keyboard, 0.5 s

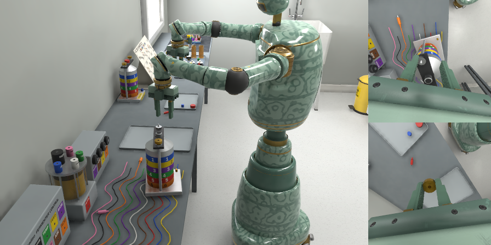R -38 627 1883, 0 100 -1, 84 -1 -55, 25. L -84 636 1337, 2 100 -3, 91 -3 -42, 46. Base. Camera 920, 0 45 89, 100 1 0

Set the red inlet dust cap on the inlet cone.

R> x25 L> d12 f26 w111 q20 j1
